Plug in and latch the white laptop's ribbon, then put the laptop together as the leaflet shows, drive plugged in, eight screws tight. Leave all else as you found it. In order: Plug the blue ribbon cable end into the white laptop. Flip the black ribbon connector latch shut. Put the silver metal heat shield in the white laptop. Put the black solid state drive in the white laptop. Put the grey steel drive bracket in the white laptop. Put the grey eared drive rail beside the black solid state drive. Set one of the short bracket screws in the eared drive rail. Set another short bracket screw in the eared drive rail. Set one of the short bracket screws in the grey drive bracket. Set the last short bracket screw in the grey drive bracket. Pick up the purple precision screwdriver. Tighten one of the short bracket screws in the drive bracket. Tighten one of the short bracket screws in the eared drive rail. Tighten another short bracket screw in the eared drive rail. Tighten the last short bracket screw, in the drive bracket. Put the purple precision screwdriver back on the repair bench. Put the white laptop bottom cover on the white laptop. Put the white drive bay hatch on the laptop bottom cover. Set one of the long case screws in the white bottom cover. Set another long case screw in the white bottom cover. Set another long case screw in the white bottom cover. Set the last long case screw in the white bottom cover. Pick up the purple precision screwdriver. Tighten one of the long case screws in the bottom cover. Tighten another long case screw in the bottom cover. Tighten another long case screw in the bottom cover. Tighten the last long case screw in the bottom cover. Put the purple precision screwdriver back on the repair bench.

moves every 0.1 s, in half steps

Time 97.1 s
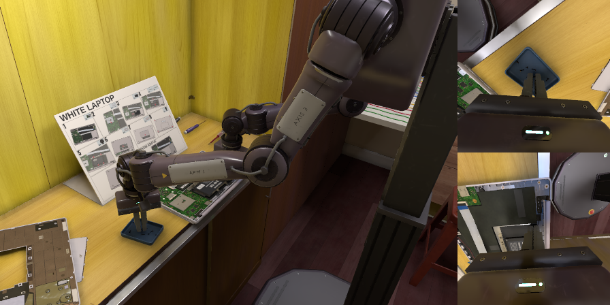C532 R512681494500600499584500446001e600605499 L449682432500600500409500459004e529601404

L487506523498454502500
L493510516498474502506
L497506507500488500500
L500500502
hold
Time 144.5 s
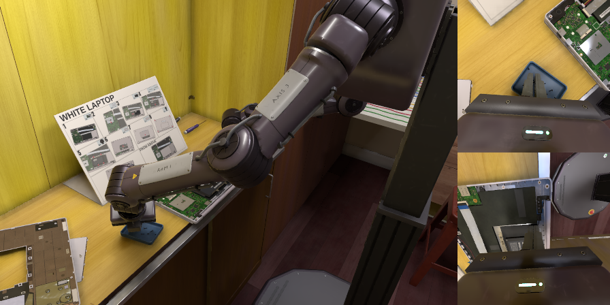C532 R512681494500600500584500446000e600605500 L446683436490587549598500520003e512583379

hold
hold
hold
hold
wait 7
L502490500
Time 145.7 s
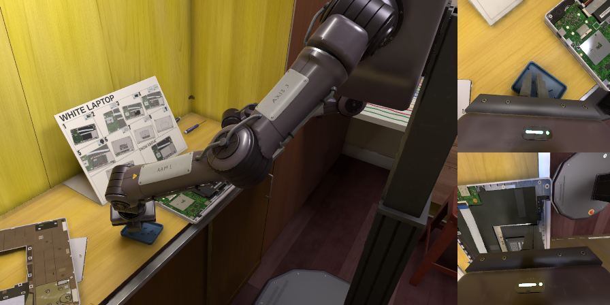C532 R512681494500600500584500446000e600605500 L446683436490587549598500521009e513583379

L502484500
L502486500
hold
hold
L502498502
hold
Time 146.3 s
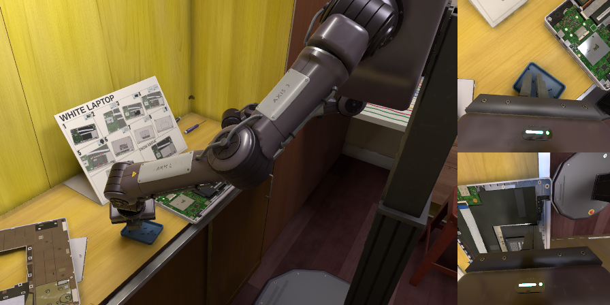C532 R512681494500600500584500446000e600605500 L446681436490587549598500521009e513583378

L501494506498500500500
L500492510492502500500
L502494508483502497500
L504498501474502495500
L505500497468502495500
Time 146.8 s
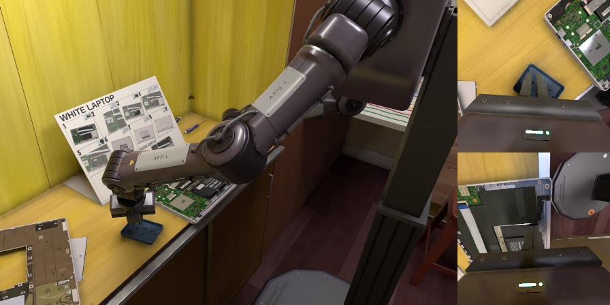C532 R512681494500600500584500446000e600605500 L446680437493593535598500519009e510582380

L503500495464502493500
L503500495464504493500
L503498495468504493500
L503496495472502494500
L503496497477502497500
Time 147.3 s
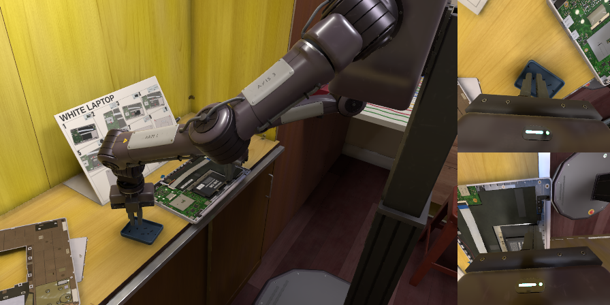C532 R512681494500600500584500446000e600605500 L446680436499600506599500516009e504580392

L504500501483502497500
L503502503491502498500
L502502502496500499500
hold
hold
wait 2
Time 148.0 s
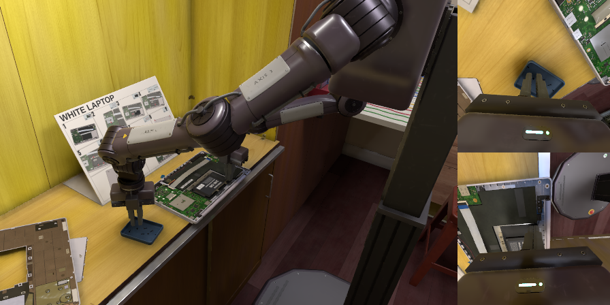C532 R512681494500600500584500446000e600605500 L446681436501600500599499516009e502579398

hold
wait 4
L502504500500498500500
L502510500500494502500
L502510502
L504508501500498500500
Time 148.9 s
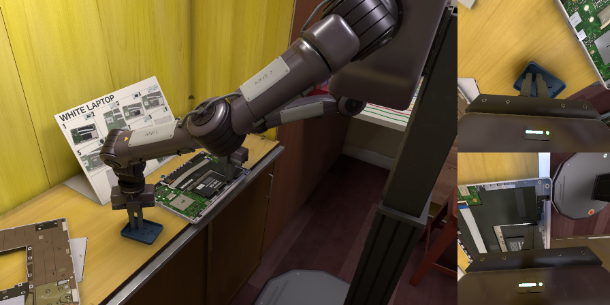C532 R512681494500600500584500446000e600605500 L446683436500600500598500518009e502580399

L504504501
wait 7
L504496501500500500497
hold
hold
L502498500
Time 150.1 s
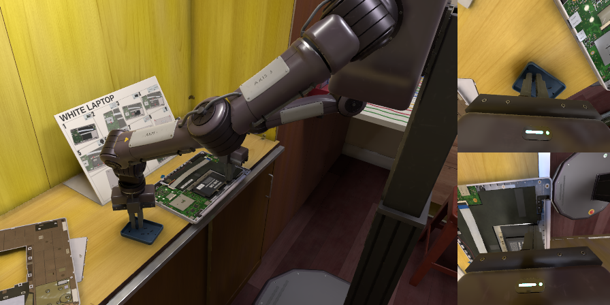C532 R512681494500600500584500446000e600605500 L446684436500600500598500519003e502580399

hold
hold
L502492502
L502484502
L506478501
L510474500
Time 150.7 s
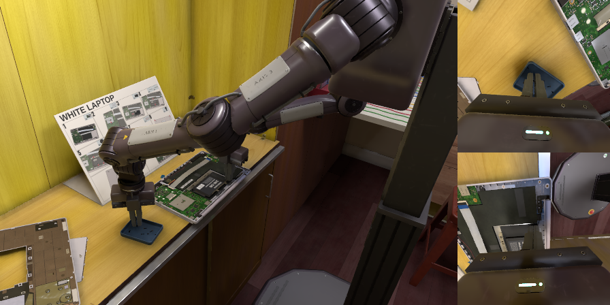C532 R512681494500600500584500446000e600605500 L446681436500600500598500519003e502579398

L512476499
L513482501
L511488502
hold
hold
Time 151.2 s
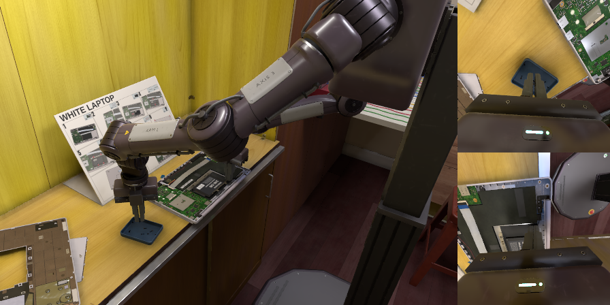C532 R512681494500600500584500446000e600605500 L448677436500600500598500519003e503579394

hold
hold
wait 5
L511486504500498502500
L521478510503496505500
L539480518507488515500
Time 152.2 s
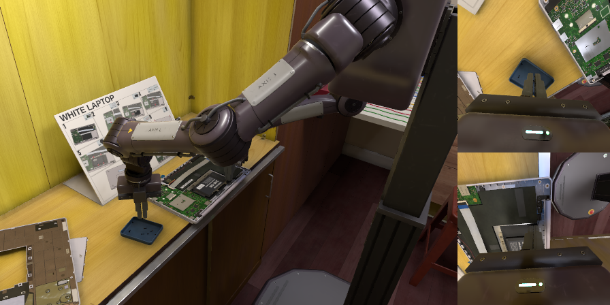C532 R512681494500600500584500446000e600605500 L451675438497600502598503521003e504579390

L557488529511480522500
L562492532516476527500
L558494533520474528500
L554496531524472528500
L549496530527472529500
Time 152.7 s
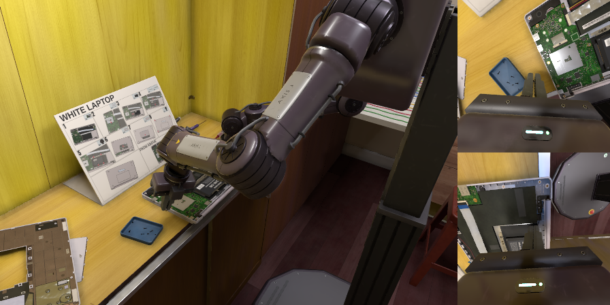C532 R512681494500600500584500446000e600605500 L466673446470594515586520546003e517581371

L547494529527474529500
L547494529526476527500
L545494527528476527500
L545494527532476526500
L545492527534478525500
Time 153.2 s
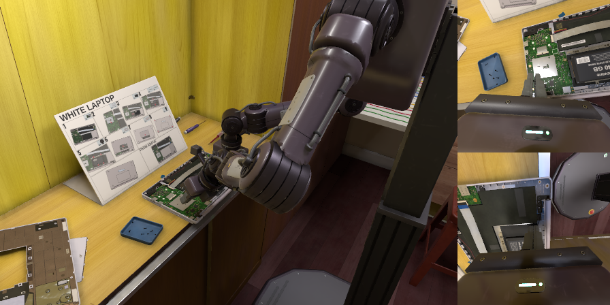C532 R512681494500600500584500446000e600605500 L479672453445578529568522570003e525582363

L544492525534478525500
L546492525534478525500
L549492528534480525500
L554496531536482523500
L555500535535484521500
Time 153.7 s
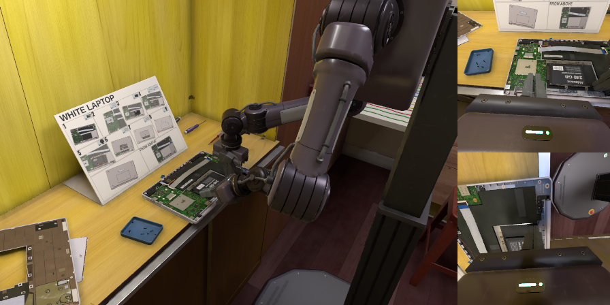C532 R512681494500600500584500446000e600605500 L493671461424553539550508586003e538593370

L547508539528488518500
L537518539521492514500
L523518530514496507500
L514514519
L506508511
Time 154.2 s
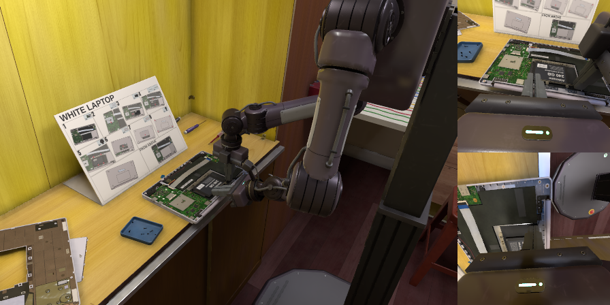C532 R512681494500600500584500446000e599605500 L500675469418541541545500589003e548602382

hold
hold
hold
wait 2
L500500498
hold
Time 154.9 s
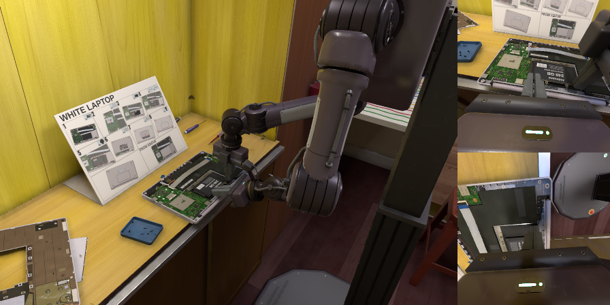C532 R512681494500600500584500446000e599605500 L499676469419541541545500589003e548602383

L500500500
hold
hold
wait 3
L505500513
L507500525
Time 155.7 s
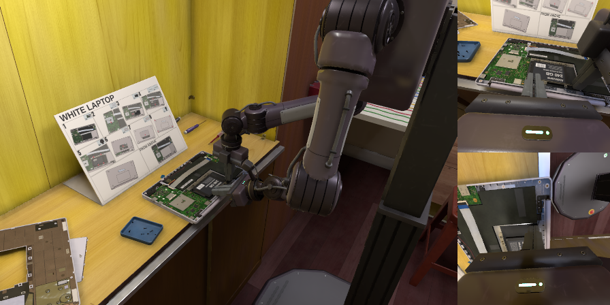C532 R512681494500600500584500446000e599605500 L500676471419541541545500589003e549603384

L511500532
L511502532
L509504525
L505506515
hold
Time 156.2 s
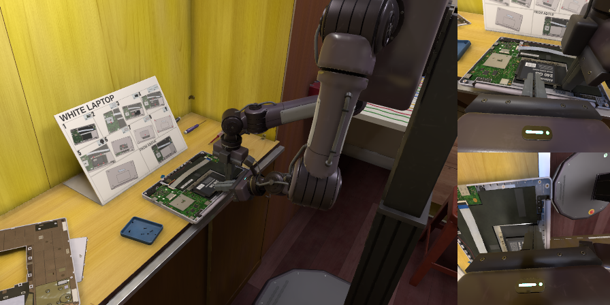C532 R512681494500600500584500446000e599605500 L501677477419541541545500589003e551605390

hold
hold
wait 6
L504502501
L504504501
hold
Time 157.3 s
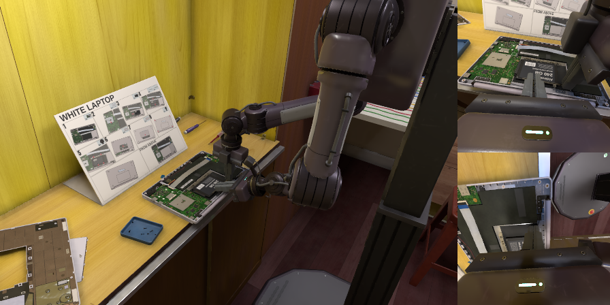C532 R512681494500600500584500446000e600605500 L502678477419541541545500589003e551605391

L502502500
L500502502
hold
L500500500
hold
hold
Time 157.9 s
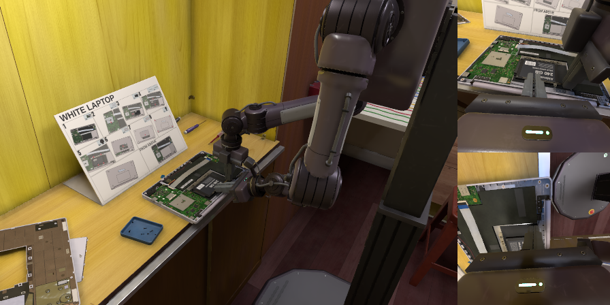C532 R512681494500600500584500446000e599605500 L502679477419541541545500589003e551605391

hold
hold
hold
hold
L502500502500500500506
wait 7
L507486496
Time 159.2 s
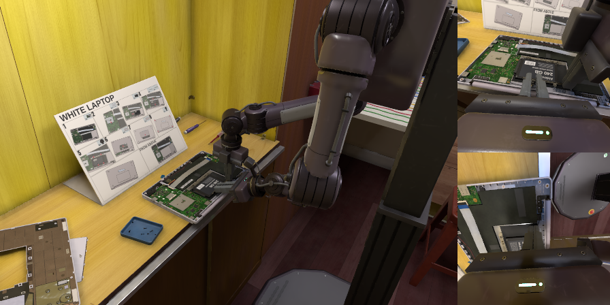C532 R512681494500600500584500446000e599605500 L502679478419541541545500589009e551605391

L511476494
L512476491
L510482492
L507490496
hold
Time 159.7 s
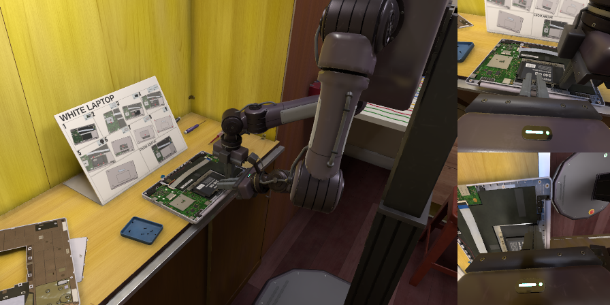C532 R512681494500600500584500446000e599605500 L504674476419541541545500589009e551604387

L502498500
hold
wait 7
L503484495502498498500
L507468484507494492500
L513464454518486478500
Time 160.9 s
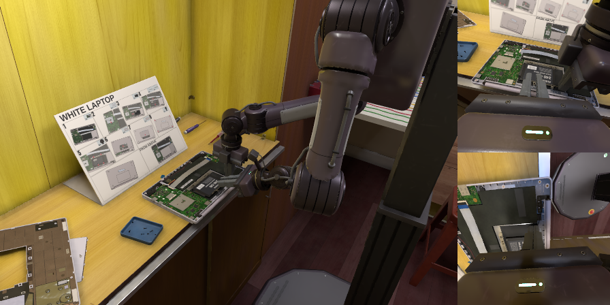C532 R512681494500600500584500446000e599605500 L504670474419542541543496590009e551603384

L519470426527478462500
L516476411534468450500
L507484407537460445500
L481494418537454443500
L458502435535450443500
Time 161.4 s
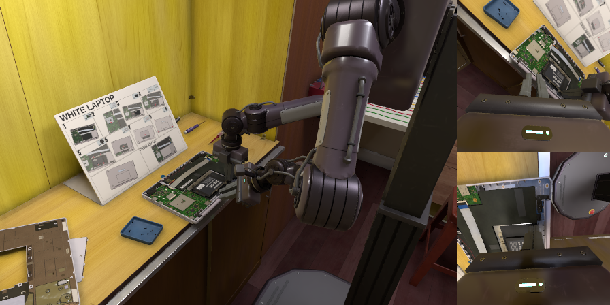C532 R512681494500600500584500446000e599605500 L505665452433566533502456590009e547589360

L445510454531448446500
L442512467526446449500
L443512473523446452500
L443512473519444455500e517510503
L445514471515440456500e536540527
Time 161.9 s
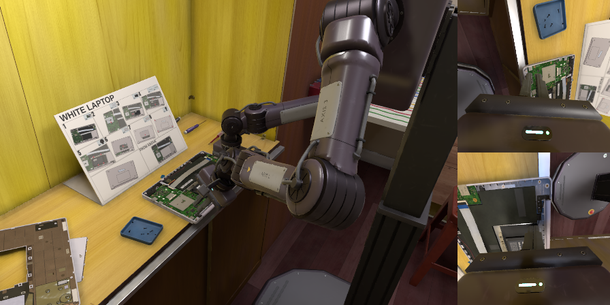C532 R512681494500600500584500446000e600605500 L487669441456587521434453558009e543582354

L440512468513436456500
L435512465509432455500
L433512463505430456500
L429512464501428459500
L423514465498430462500
